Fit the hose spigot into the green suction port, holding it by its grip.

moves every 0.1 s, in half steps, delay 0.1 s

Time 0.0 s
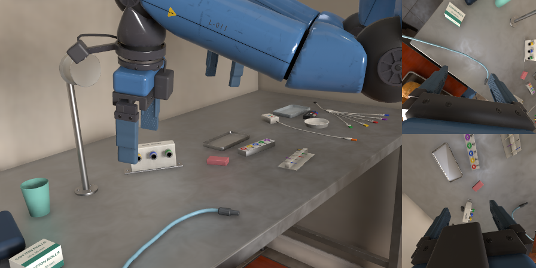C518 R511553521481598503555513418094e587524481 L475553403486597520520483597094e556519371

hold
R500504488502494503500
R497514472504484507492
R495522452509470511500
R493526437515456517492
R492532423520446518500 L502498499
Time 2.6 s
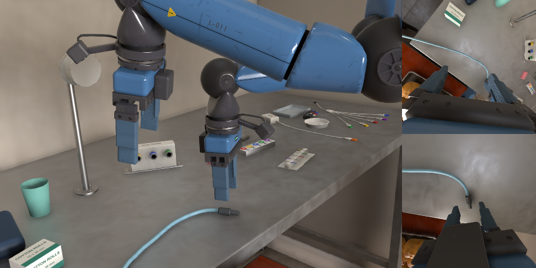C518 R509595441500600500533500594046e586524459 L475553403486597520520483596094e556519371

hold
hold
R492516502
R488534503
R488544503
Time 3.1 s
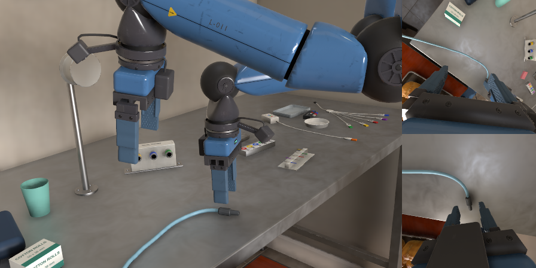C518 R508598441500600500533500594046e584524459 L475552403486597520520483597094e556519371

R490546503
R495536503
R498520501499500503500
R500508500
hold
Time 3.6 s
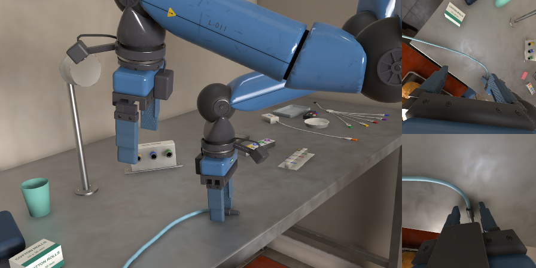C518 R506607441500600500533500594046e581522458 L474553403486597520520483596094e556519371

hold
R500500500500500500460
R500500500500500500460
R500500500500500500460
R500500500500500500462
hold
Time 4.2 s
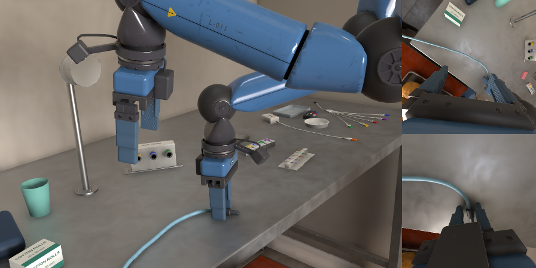C518 R506607442500600500533500594017e581522458 L474553403486597520520483596094e556519371

R500498500
hold
hold
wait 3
R501490502
R501478502
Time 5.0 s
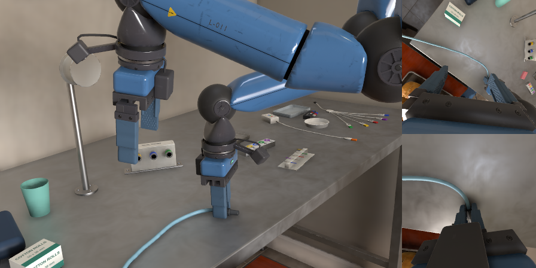C518 R506606442499600500533500594015e581523458 L475553403486597520520483596094e556519371

R498466504500494504500
R492458507499488510500
R490462511498486513500
R492472510501486513500
R496486505501490509500
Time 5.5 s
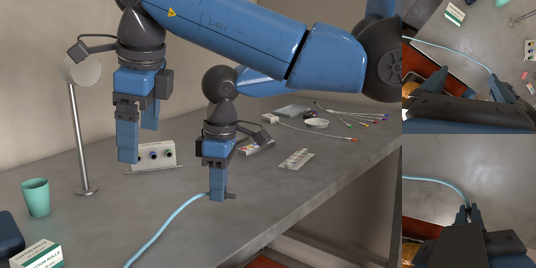C518 R504596444491600499524503597015e587525460 L475552403486597520520483596094e556519371

R498496501
hold
hold
R494488506501490509500
R487478513502478520500
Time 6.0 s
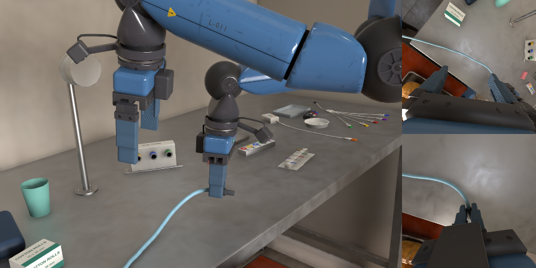C518 R503595444487599499519504598015e589525461 L474553403486597520520483596094e556519371

R483470522505470527500
R475464529506462534500
R469464537510456536500
R464468545515452537500
R461474551521448539500
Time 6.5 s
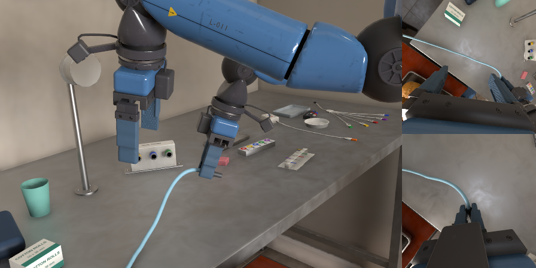C518 R496586453459591496481496598015e600528464 L475552403486597520520483596094e556519371

R460480554525446539500
R460486558530446538500
R461496560535446535500
R463506559539448530500
R464514556540448525500
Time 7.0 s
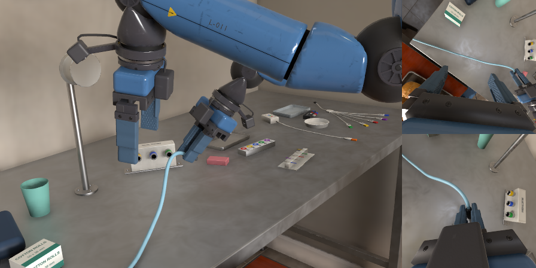C518 R485584469434575491443458571015e603528467 L475552403486597520520483596094e556519371

R469522553543446521500
R473528549545446517500
R480532544548446511500
R486532539548448507500
R490530534541452503500
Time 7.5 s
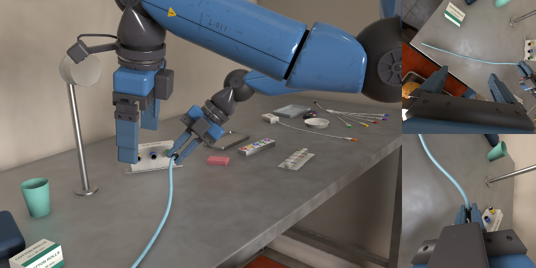C518 R478592482430570486429431512015e594527471 L475553404486597520520483596094e556519371

R494524529535458500500
R495516526524472497500
R496510521512486497500
R498506513
hold
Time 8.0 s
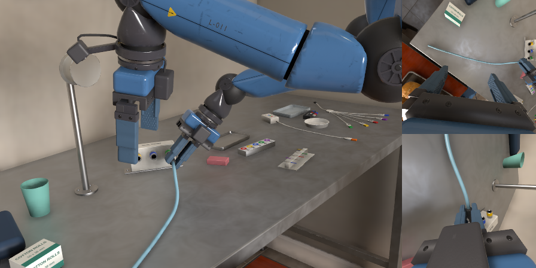C518 R477596488434573484429432483015e587525474 L475553404486597520520483597094e556519371

hold
hold
hold
R500498504
R499498510
R496500514
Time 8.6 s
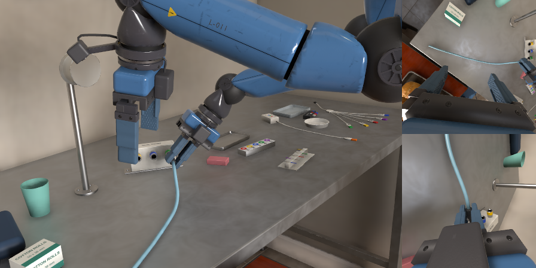C518 R477596489434573484429432483015e587524475 L475553403486597520520483596094e556519371

R496500514
R497500511
R497498511
R496498514
R497498515
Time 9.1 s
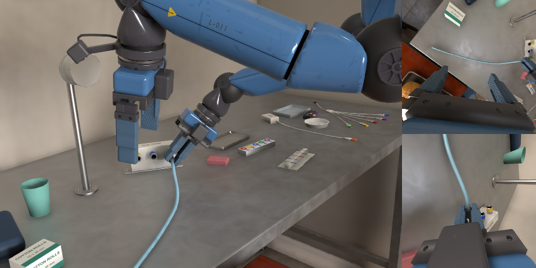C518 R476596492434573484429432484015e584524476 L475553403486597520520483596094e556519371

R497500518
R496498521503500501500
R496498521
R494498522 L499500503
R494498525
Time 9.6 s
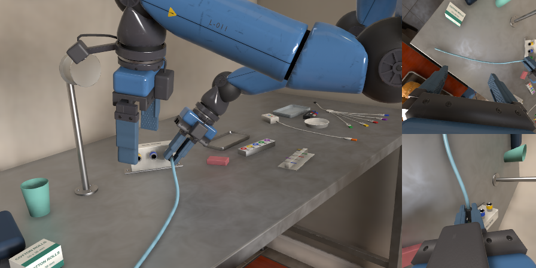C518 R475596495434573483429432482015e582523478 L475552403486597521520482596094e556519370

R493498527
R493498527
hold
R496498514
R499498505
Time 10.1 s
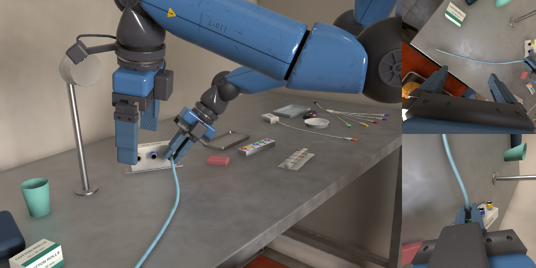C518 R475596496434573483429432483015e582522479 L474553403486597521520482596094e556519371

R501498502
R502498496
R502498496
L502498499
R502498496 L502498496
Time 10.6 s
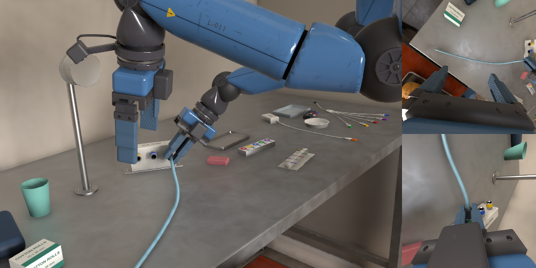C518 R475596496434573484429432483015e583523478 L474553404486597520520483597094e556519371

R501498495
hold
hold
R502498496
R502498499500500500532
R502498499
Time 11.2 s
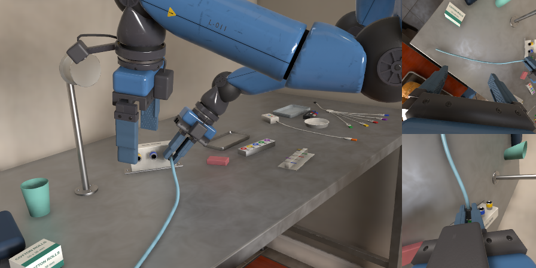C518 R475596496434573485429432483015e583523478 L474553403486597520520483597094e556519370

R502498499
hold
hold
R500500500
R503498501
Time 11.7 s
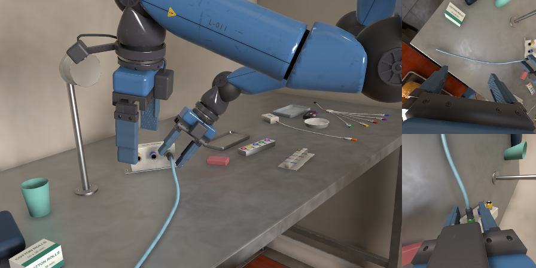C518 R475596496434573485429432483047e583523478 L474553403486597520520483596094e556519370

R514484501
R528466500500500500540
R543440491500500500540
R555424479500498500540
R549430473498500501539
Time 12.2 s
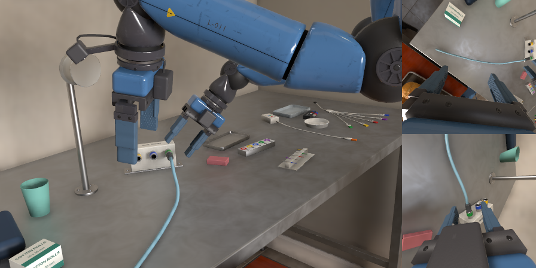C518 R484584494434573485429432483069e596527473 L474553404486597520520483596094e556519371

R534446471498500501500
R517472481
R503492494
hold
hold
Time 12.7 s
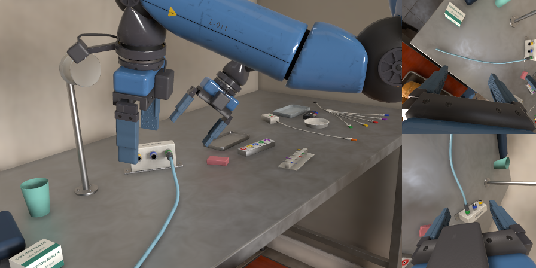C518 R488577490434573484429432483094e602528470 L474553403486597520520483596094e556519371

hold
hold
hold
hold
hold
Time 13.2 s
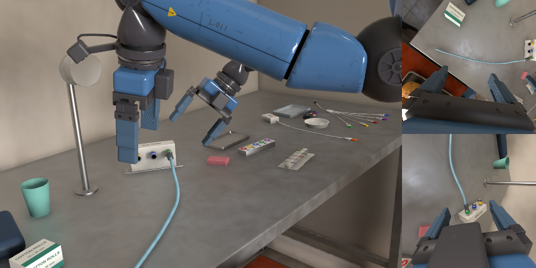C518 R489577490434573484429432483094e602528470 L475552403486597520520483596094e556519371

hold
hold
hold
hold
hold
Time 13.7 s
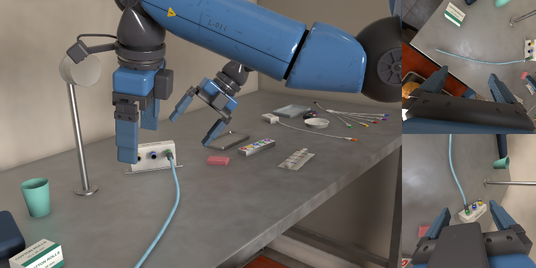C518 R488577490434573484429432483094e602528470 L474553403486597520520483596094e556519371

hold
hold
hold
hold
hold
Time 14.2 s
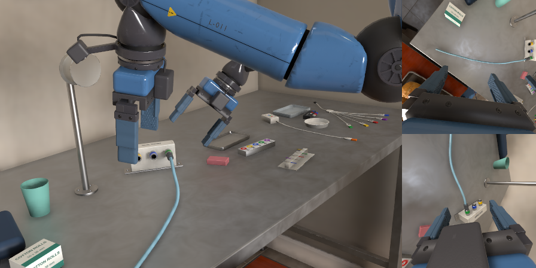C518 R489577490434573484429432483094e602528470 L474552403486597520520483596094e556519371

done
